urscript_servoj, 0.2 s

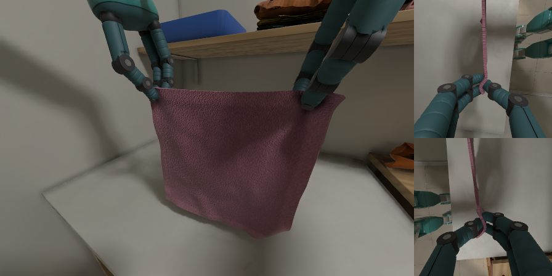R joints 119 49 -89 113 109 -64 87, 377 5 1059, 8 22 -97, 100 -4 7, 0, tips 0 -7 147, 12 6 147, -12 6 148. L joints 81 84 -55 125 107 -83 59, 368 220 1053, 6 -20 -98, -100 3 -7, 0, tips 0 6 147, 12 -7 148, -12 -7 148. Torso joints 483. Base. Head 26 24. Camera 191 40 1073, 82 40 -41, 43 -90 0
servoj([2.0736, 0.8632, -1.5616, 1.9805, 1.9057, -1.1145, 1.5260]) # right
rq_move(255) # right
set_thumb([0.000, -0.007, 0.147]) # right
set_index([0.012, 0.006, 0.147]) # right
set_middle([-0.012, 0.006, 0.148]) # right
servoj([1.4083, 1.4668, -0.9552, 2.1836, 1.8677, -1.4455, 1.0339]) # left
rq_move(255) # left
set_thumb([0.000, 0.006, 0.147]) # left
set_index([0.012, -0.007, 0.148]) # left
set_middle([-0.012, -0.007, 0.148]) # left
set_torso([0.483])
set_base([0.000, 0.000, 0.0000])
set_head([0.4498, 0.4209])

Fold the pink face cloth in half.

rq_move(254) # right
set_thumb([0.000, 0.006, 0.141]) # right
set_index([0.012, -0.003, 0.143]) # right
set_middle([-0.012, -0.005, 0.143]) # right
set_thumb([0.000, -0.008, 0.140]) # left
set_index([0.012, 0.004, 0.143]) # left
set_middle([-0.012, 0.005, 0.143]) # left
